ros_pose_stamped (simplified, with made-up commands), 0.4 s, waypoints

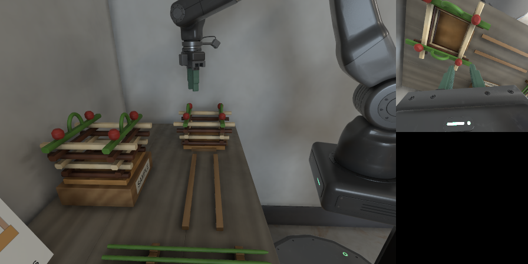R 598 -92 254, 0 0 -100, -69 73 0, 33. Base. Camera 331 597 397, 31 -86 -40, -94 -34 -1
pose: {position: {x: 0.5983, y: -0.0921, z: 0.2535}, orientation: {x: 0.369, y: -0.929, z: 0.000, w: 0.002}}
gripper: {position: 0.0325}
base: {forward: 0.0000, left: 0.0000, turn_left: 0.000}

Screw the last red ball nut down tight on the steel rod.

finished: true
